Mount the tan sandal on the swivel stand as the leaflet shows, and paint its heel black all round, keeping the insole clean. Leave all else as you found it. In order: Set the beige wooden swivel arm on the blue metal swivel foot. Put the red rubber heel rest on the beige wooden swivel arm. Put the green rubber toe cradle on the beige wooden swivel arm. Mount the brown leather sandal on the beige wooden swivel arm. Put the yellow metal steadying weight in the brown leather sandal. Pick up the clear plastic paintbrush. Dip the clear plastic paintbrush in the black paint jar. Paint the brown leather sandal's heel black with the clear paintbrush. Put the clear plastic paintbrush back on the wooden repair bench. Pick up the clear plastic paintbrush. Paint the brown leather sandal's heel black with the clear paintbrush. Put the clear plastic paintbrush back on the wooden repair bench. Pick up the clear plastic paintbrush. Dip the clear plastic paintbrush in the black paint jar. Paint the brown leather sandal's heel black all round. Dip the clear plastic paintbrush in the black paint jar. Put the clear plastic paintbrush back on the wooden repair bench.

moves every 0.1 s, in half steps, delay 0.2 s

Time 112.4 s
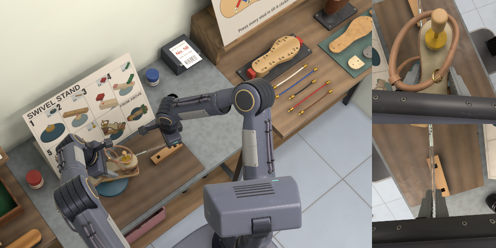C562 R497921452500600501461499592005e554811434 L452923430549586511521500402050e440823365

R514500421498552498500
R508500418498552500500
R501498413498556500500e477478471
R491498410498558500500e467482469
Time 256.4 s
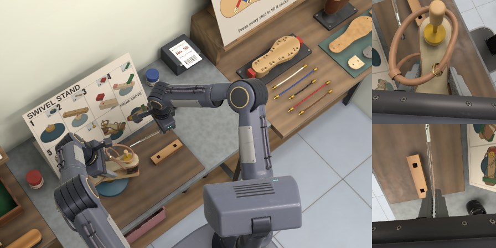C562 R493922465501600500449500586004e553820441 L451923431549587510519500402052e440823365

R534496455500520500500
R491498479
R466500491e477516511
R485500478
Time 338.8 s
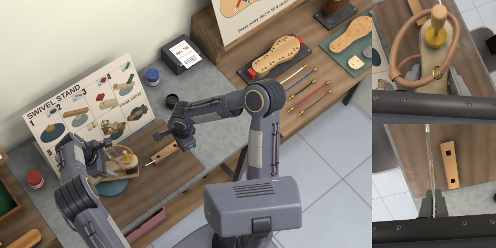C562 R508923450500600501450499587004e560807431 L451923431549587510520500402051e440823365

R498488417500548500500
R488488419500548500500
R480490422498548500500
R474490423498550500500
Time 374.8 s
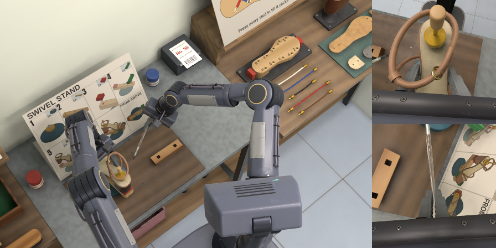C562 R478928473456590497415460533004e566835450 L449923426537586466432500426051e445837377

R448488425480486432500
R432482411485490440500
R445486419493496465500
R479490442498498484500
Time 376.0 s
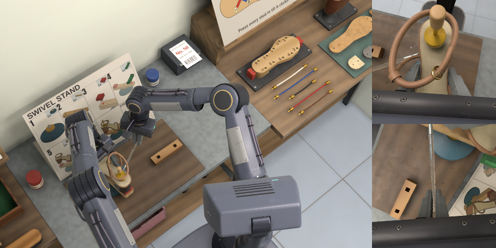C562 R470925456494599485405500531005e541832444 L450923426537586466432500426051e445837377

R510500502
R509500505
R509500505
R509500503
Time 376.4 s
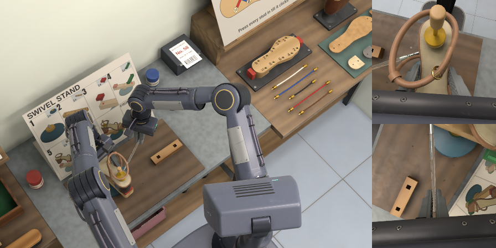C562 R472925457494599484405500531005e542832445 L450923426537586466432500426051e445837377

R507500505
R494500515
R476502518
R460504492
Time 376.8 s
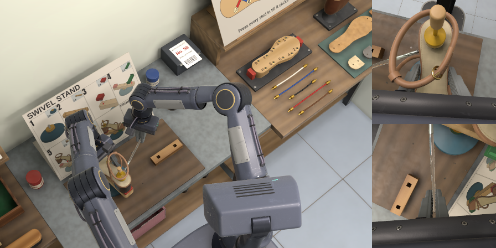C562 R473925459495599485405500531005e542832445 L450923426537586466432500426051e445837377

R460506462
R488504459500500500500
R517500477e517496504
R525498494
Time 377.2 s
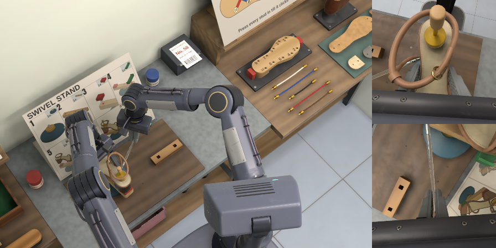C562 R466926457495599484404500529004e536835444 L449923426537586466432500426051e445837377

R522502501
R517502506
R518502509
R515502508
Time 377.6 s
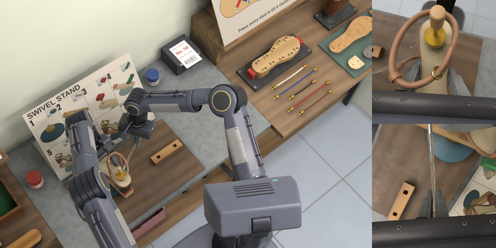C562 R469927455495599484405500531004e540834445 L450923426537586466432500426051e445837377

R511500504
R509500503
R509500503
R511502504
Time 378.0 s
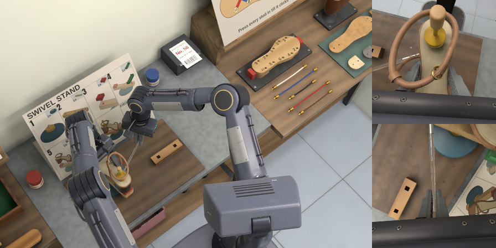C562 R471927457495599484405500531005e541834446 L450923426537586466432500426051e445837377

R511500504
R509500503
R507500505
R494500515
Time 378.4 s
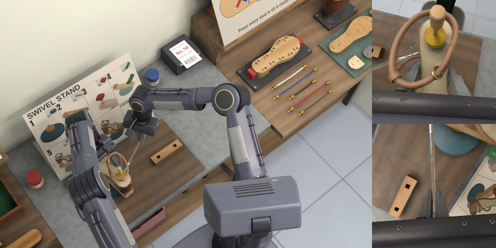C562 R472928458495599484405500531005e542834446 L450923426537586466432500426051e445837377

R476500518
R460506492
R460510462
R486508458
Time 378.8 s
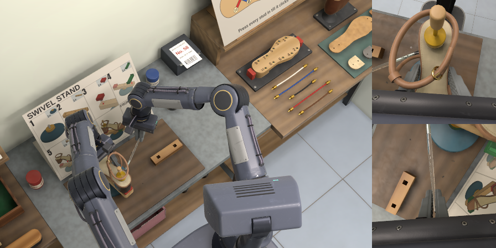C562 R471928461495599484404500529004e540836446 L450923426537586466432500426051e445837377

R517502475
R527498494
R522500501
R517502508
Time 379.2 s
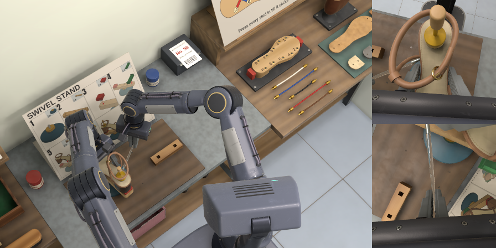C562 R467930455495599484405500530004e537836445 L450923426537586466432500426051e445837377

R517502508
R515502506
R511502504
R509502505
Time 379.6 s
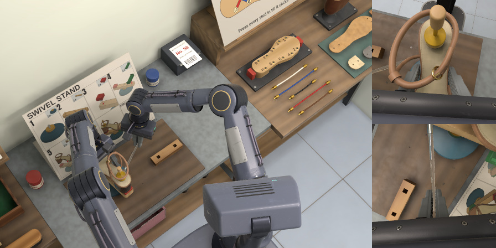C562 R470930456495599484405500531005e540835446 L450923426537586466432500426051e445837377

R509500503
R508500501
R509500503
R511502504
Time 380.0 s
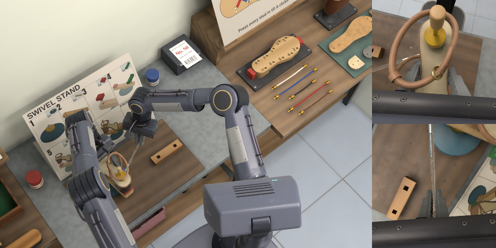C562 R472930458495599484405500531005e541835446 L450923426537586466432500426051e445837377

R507502505
R492500513
R476500518
R462506491
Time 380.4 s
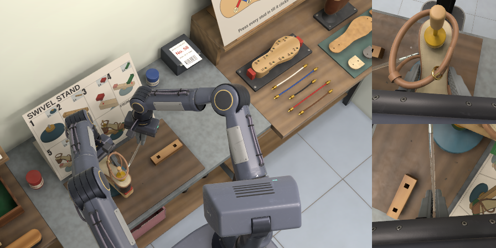C562 R473931459495599484405500531005e542835446 L450923426537586466432500426051e445837377

R462510461
R486508458
R517502475
R525500492
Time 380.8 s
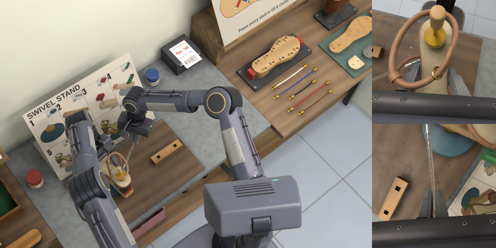C562 R466932458495599484404500529004e536838446 L450923426537586466432500426051e445837377

R522500501
R519502507
R518502509
R513502506
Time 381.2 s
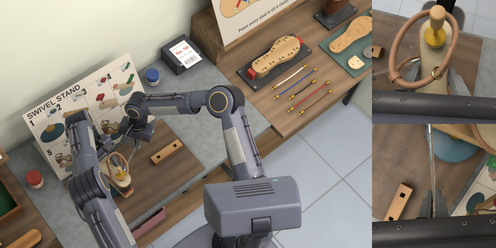C562 R469932455495599484405500531005e538836446 L450923426537586466432500426051e445837377

R511500504500494500500
R511500504
R509500503
R509500505
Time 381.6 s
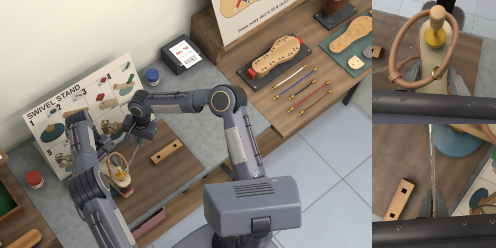C562 R471933457494599484405500531005e540836446 L450923426537586466432500426051e445837377

R509500505
R509500503
R507500507
R494500515
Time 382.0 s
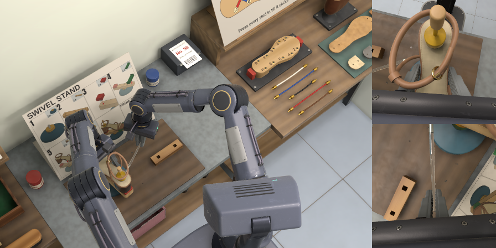C562 R472933458494599484405500531005e541837447 L450923426537586466432500426051e445837377

R481498523500496502500
R492486529504500512500
R518476536508504523500
R538472549513510547500
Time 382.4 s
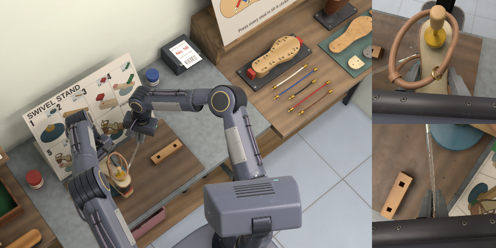C562 R471933461494599484404499529004e539839447 L449923426537586466432500426051e445837377

R541476555517512560500e644490517
R533482542513510547500
R513490516507504521500
hold
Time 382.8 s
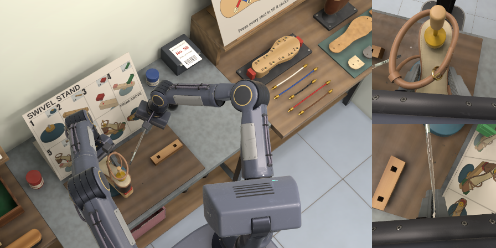C562 R477929471465594494411469533004e560835449 L449923426537586466432500426051e445837377

R500498498500500502500
R502500498
hold
R500498498500500498500
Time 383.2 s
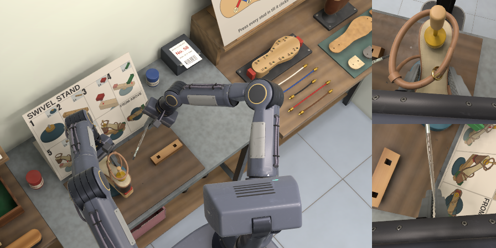C562 R478928474456590497415460533004e566835450 L449923426537586466432500426051e445837377

R504496501499498492500
R510492502496498484500
R519488505492496475500
R526484510491494467500
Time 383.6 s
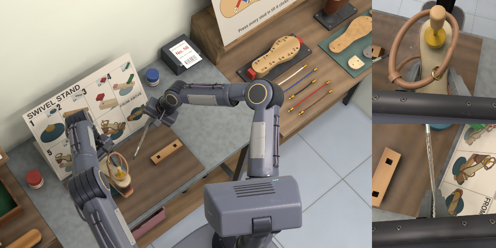C562 R478928474457590497414461533004e566835450 L449923426537586466432500426051e445837377

R528482512488490461500
R525478506486488462500
R516470496484480472500
R505460481483472482500
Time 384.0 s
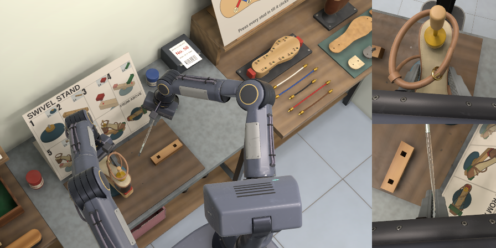C562 R483925476476596490407480532004e558835449 L449923426537586466432500426051e445837377

R495454466480466491500
R489452455477464497500
R487454451478464501500
R489456455480468501500
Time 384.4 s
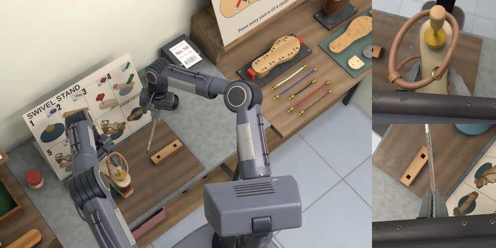C562 R485917473497597474401501514004e550836449 L449923426537586466432500426051e445837377

R493466465484474500500
R494476473488482502500
R498488484494492501500
hold
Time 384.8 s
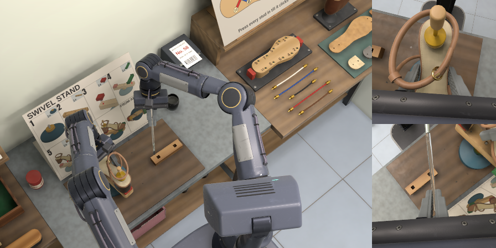C562 R483909465505592461401501490004e546837448 L449923426537586466432500426051e445837377

hold
hold
R510498525512504498500
R521494558526508496500
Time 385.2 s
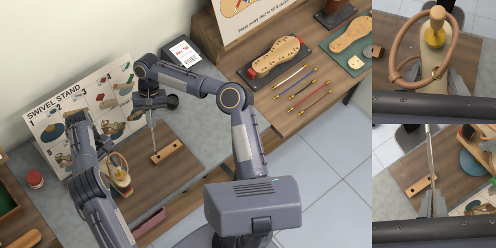C562 R482907463506591458401500486004e545837448 L449923426537586466432500426051e445837377

R534488594540514494500
R544486619551518492500
R550482628559522491500 L500502500500496500500
R550480620561522491500 L502502500500492500500
